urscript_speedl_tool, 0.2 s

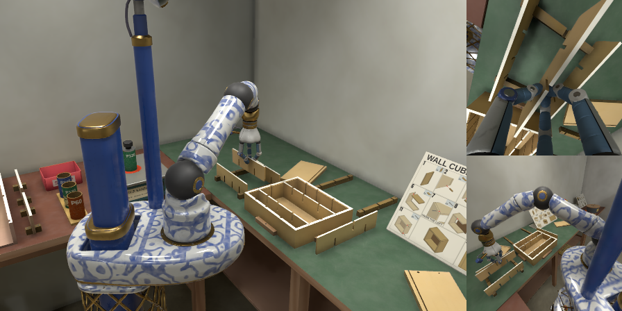R 63 727 1637, 0 100 1, 85 -1 53, 1, tips 0 -11 145, 5 5 143, -5 5 143. Base. Camera 838, 0 40 92, 100 1 0

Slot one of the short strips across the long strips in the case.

speedl(in_tool([-0.100, 0.001, -0.182, -0.01, 0.01, -0.41]), a=5)
rq_move(227)
set_thumb([0.000, 0.000, 0.000])
set_index([0.000, 0.000, 0.000])
set_middle([0.000, 0.000, 0.000])
set_base([0.000, 0.000, 0.00])
